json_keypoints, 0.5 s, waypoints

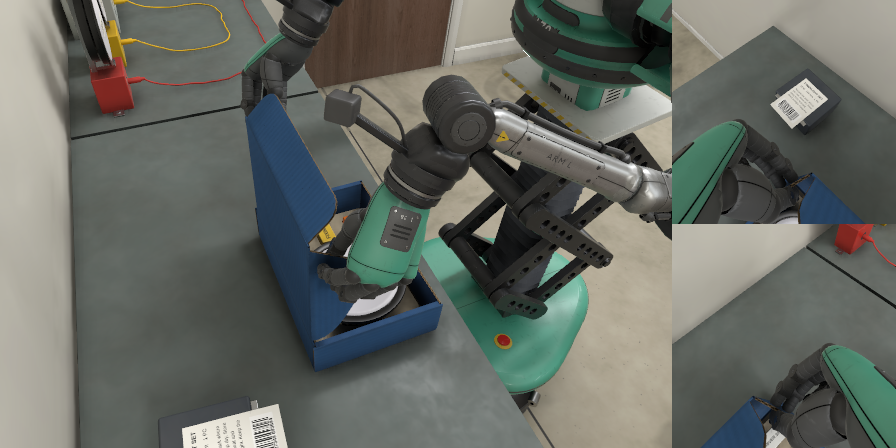R 637 13 225, 30 55 -78, 39 -82 -42, 1, tips 15 38 123, 21 53 124, 4 56 124, -13 55 122, -28 53 110. L 647 298 228, 25 -56 -79, -45 -79 41, 1, tips 14 -38 125, 21 -53 125, 4 -55 126, -13 -54 123, -28 -50 110. Base. Camera 797 648 687, -28 -64 -72, -92 40 1
{"right": {"points": [600.8, -53.1, 318.3, 632.5, 21.3, 229.1, 640.7, 4.3, 220.2], "thumb": [15.2, 38.4, 123.4], "index": [21.3, 53.0, 124.1], "middle": [4.3, 55.7, 124.4], "ring": [-12.7, 55.1, 121.6], "little": [-27.6, 52.9, 109.5]}, "left": {"points": [617.4, 365.0, 323.1, 642.6, 289.8, 232.4, 652.2, 306.5, 223.7], "thumb": [14.4, -38.0, 124.7], "index": [21.0, -53.1, 125.3], "middle": [4.2, -55.2, 125.5], "ring": [-13.0, -53.6, 122.6], "little": [-27.6, -50.4, 109.6]}, "base": [0.0, 0.0, 0.000]}

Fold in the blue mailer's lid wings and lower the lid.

{"right": {"points": [535.4, -39.7, 285.2, 601.7, 33.7, 216.5, 605.7, 17.3, 205.8], "thumb": [18.0, 56.2, 117.2], "index": [20.3, 49.9, 123.0], "middle": [4.7, 51.3, 122.9], "ring": [-12.2, 52.8, 121.3], "little": [-27.5, 52.9, 109.5]}, "left": {"points": [551.6, 357.8, 292.3, 612.9, 280.3, 223.6, 618.3, 296.4, 213.0], "thumb": [18.5, -58.1, 116.9], "index": [20.1, -46.2, 123.3], "middle": [4.7, -49.9, 123.0], "ring": [-12.0, -47.6, 120.2], "little": [-27.5, -50.3, 109.6]}, "base": [0.2, -0.5, 0.000]}
